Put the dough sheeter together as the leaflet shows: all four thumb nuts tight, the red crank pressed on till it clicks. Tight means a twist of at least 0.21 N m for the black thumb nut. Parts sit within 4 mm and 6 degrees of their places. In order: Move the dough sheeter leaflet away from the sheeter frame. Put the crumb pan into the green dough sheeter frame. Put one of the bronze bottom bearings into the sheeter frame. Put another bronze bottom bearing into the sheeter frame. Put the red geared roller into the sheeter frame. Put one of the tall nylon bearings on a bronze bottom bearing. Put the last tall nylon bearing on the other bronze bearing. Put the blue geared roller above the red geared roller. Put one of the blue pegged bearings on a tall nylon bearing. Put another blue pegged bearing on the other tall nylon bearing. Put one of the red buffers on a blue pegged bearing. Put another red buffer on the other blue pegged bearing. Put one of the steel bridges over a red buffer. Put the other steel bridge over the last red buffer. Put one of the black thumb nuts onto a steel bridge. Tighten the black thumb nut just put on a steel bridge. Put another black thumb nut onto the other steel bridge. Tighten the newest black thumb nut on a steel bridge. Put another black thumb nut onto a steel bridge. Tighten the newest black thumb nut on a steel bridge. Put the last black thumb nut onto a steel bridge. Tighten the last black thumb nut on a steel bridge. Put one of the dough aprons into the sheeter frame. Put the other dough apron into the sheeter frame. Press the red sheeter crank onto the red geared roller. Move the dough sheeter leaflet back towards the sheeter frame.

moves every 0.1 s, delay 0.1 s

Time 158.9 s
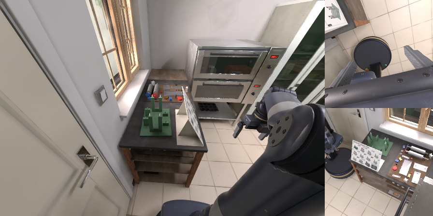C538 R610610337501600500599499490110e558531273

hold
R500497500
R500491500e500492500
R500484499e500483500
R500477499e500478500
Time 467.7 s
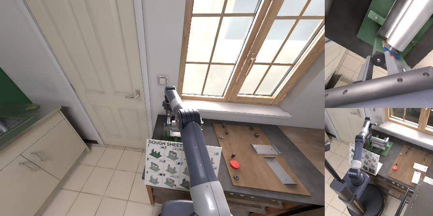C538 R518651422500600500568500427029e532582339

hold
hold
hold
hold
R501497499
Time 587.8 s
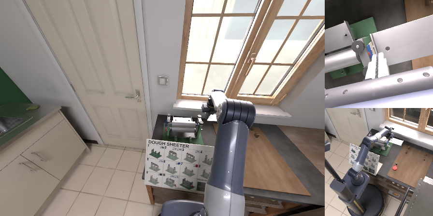C538 R583642409503599515600499492002e560557321

R435484487501500500500
R437486483
R437488480501499500500
R438491476
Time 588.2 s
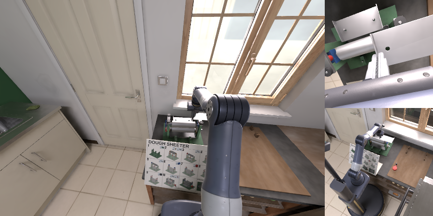C538 R555636403503599516600499492002e547548313

R444497474
R451505473501499501500
R463520478
R476536485
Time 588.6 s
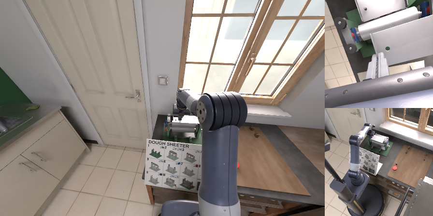C538 R531637393502598518600499494002e539543306

R488551492
R497559496
R501558498
R502551499
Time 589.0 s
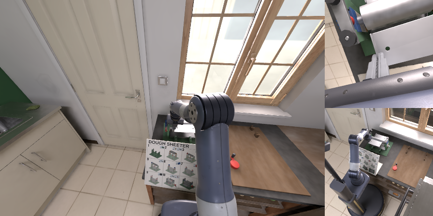C538 R526660390501599517600500494002e536550316

R502540499
R501531499
R501520499
R501511499
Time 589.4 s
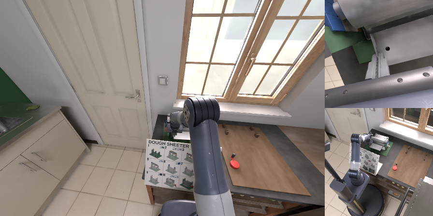C538 R526677390501599517600500494002e535557323

R501505499
hold
hold
hold
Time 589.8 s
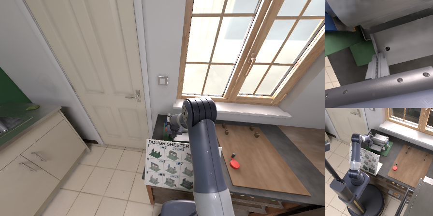C538 R526679390501598517600500494002e535558324

hold
R501499498
R502499498
hold
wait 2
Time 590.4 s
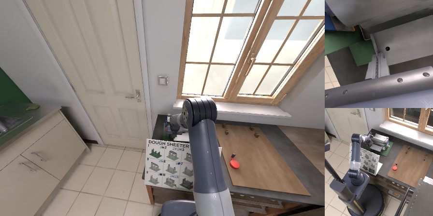C538 R527679389501598517600500494002e535558324

R500499499501500499500
R499500500502500499500
R499501500
R500502499
R501503499
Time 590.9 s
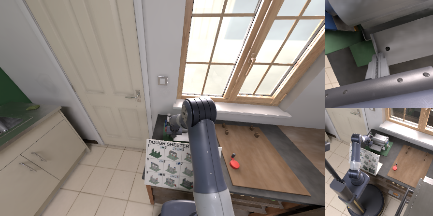C538 R526680390502598519600499494002e534559324

R501504499
R501504500
R500503499
R501503499
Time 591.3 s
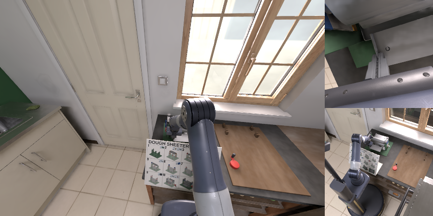C538 R526682390502598519600499494002e534560325

R501503499
R501503499
R500503499
R501502499
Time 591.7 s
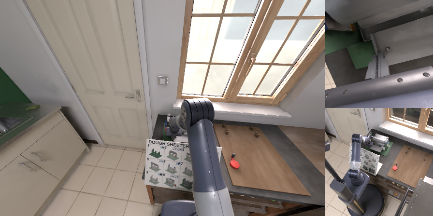C538 R526684390502598519600499494002e534561326

R501499499
hold
hold
hold
hold
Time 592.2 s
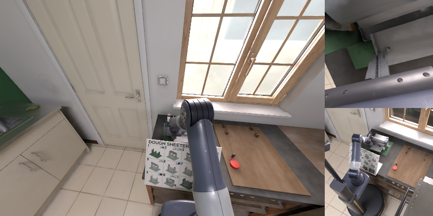C538 R526684390502598519600499494002e534561326

hold
R500499499500500500510
R500499499500500500508
hold
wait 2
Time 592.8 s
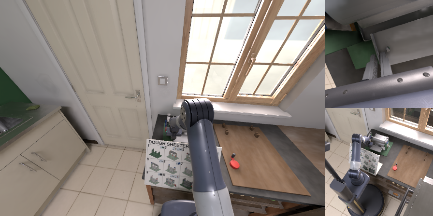C538 R526684390502598519600499494010e534561326

hold
R501499499
R501495499
R501490499
R503483499
R508477498499499500500
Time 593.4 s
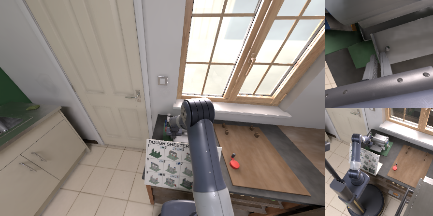C538 R526681390502598519600499494010e535558324

R520477496498497501500
R532482493496495502500
R546492490494493504500
R554500487494492505500
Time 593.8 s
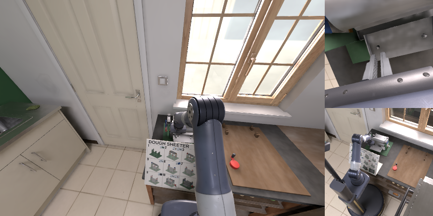C538 R537673388499599514600501500010e543554321

R558504483495491507500
R558504480496490508500
R557505479499490509500
R556505477501490511500
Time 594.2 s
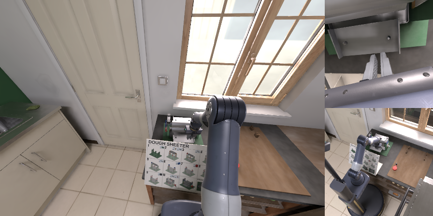C538 R562674381487599507598512513010e561555320

R554505475504490511500
R553505474507489511500
R552505473511489510500
R552505472515490510500
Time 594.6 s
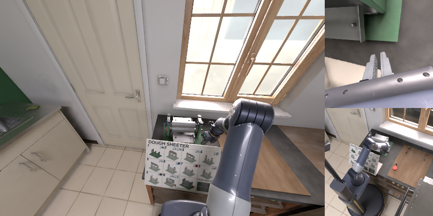C538 R585677370469594511592527530010e580558315

R552504471518491508500
R551504471520492505500
R550504469522493502500
R550504469524495499500
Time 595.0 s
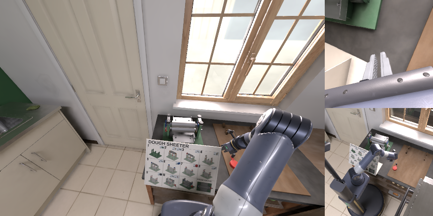C538 R608679357456585531584526548010e599562303

R546504470523496497500
R539503473520497496500
R528501481515499496500
R517501488509500496500
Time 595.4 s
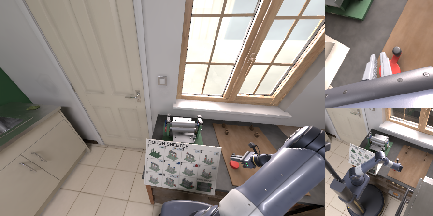C538 R627681345457573554581505558010e612568291

R507500494504500497500
hold
hold
hold
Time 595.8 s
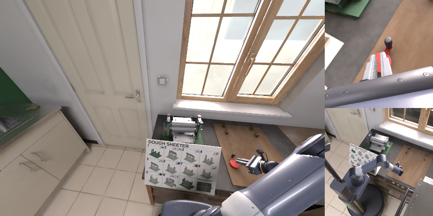C538 R630681343459571558582500558010e613568290

hold
R499500500
R498500500
hold
R499500500
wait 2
R499499500500500500540
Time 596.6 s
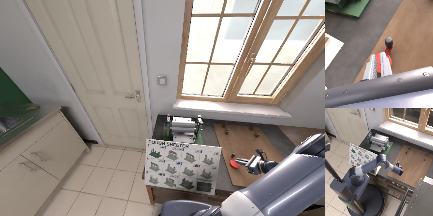C538 R629681343459571558582500558010e613568290

R499499500500500500540
R500500500500499500540
R500500500500499500540
R499499499500500500534
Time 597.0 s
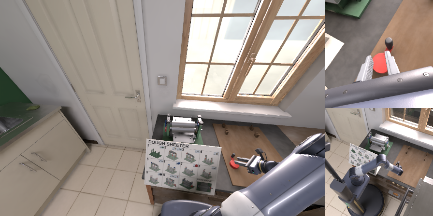C538 R630681343459571557581500559038e613568290

R499499499
hold
hold
hold
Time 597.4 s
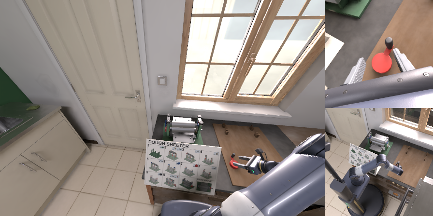C538 R629681343459571557581500558067e613568290

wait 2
R499503499500499500500
R500508499500498500500
R500513499500497500500
R500517498500497500500
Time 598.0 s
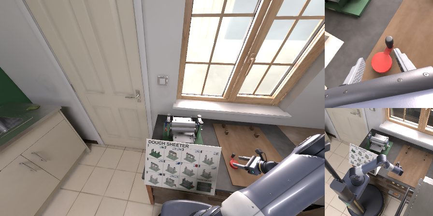C538 R630684343458571557580500560067e615571291

R499519498500498500500
R500517499500499500500
R500512500
R499507500
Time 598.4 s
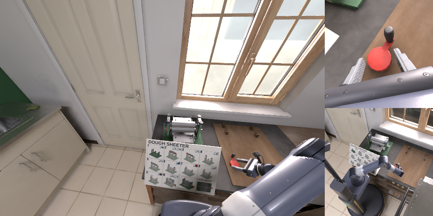C538 R630692343456571555578500562067e618577292

R499503500
hold
hold
hold
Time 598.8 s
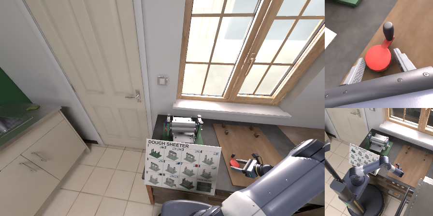C538 R630693343456571555578500562067e618578292

R500499499500500500476
hold
hold
hold
hold
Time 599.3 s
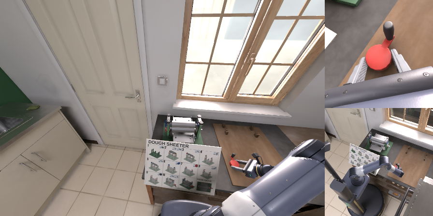C538 R630693343456571555578500562055e618578292

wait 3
R499498500
R499494501
R499490505498503503500
R498486512496507507500
R497485523493512512500
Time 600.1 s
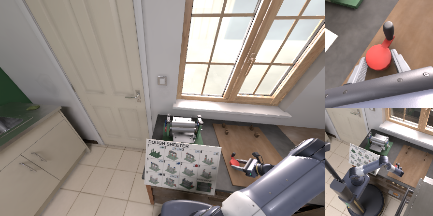C538 R629690344455571555580504559055e616576293

R496487533489518518500
R494489539486522522500
R491490543485523524500
R488491544485523525500
